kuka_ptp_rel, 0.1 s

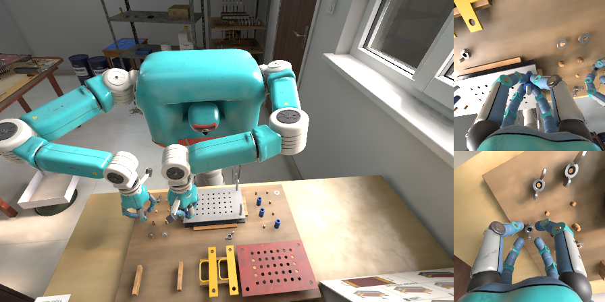R joints 66 63 -74 128 76 -81 58, 350 -229 43, 0 0 -100, 93 36 0, 29, tips 0 -22 124, 21 0 124, 0 21 123, -21 0 123. L joints 95 11 -82 81 -89 81 29, 394 -76 91, 0 0 -100, 50 -87 0, 10, tips 0 11 123, 12 0 123, 0 -12 123, -11 0 123. Torso joints 378. Base. Camera 767 -1 671, -73 10 -67, 12 99 1

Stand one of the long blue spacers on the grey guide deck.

R: PTP_REL {A1 1.42, A2 1.46, A3 1.52, A4 0.98, A5 2.73, A6 -1.06, A7 -0.30}
R: GRIP(28.0)
L: PTP_REL {A1 -0.20, A2 -0.13, A3 -0.17, A4 -0.13, A5 -0.18, A6 -0.17, A7 -0.02}
L: GRIP(0.0)
